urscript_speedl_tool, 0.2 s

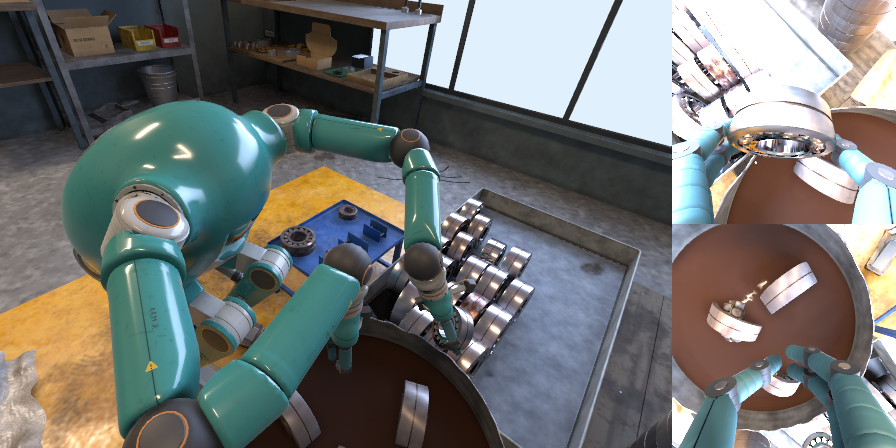R 37 603 385, 0 100 -1, -18 1 98, 4, tips 0 -11 145, 12 10 147, -12 10 147. L 287 657 502, 44 90 5, 9 1 -100, 91, tips 0 53 145, 12 -57 147, -12 -54 147. Base. Camera 1114, 3 60 80, 100 -5 0

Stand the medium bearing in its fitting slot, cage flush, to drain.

speedl(in_tool([0.000, 0.000, 0.000, 0.00, 0.00, 0.00]), a=5) # right
rq_move(247) # right
set_thumb([0.000, 0.000, 0.000]) # right
set_index([0.000, 0.000, 0.000]) # right
set_middle([0.000, 0.000, 0.000]) # right
speedl(in_tool([0.175, 0.003, 0.086, 0.00, 0.95, -0.01]), a=5) # left
rq_move(101) # left
set_thumb([0.000, 0.000, 0.000]) # left
set_index([0.000, 0.000, 0.000]) # left
set_middle([0.000, 0.000, 0.000]) # left
set_base([0.000, 0.000, 0.00])
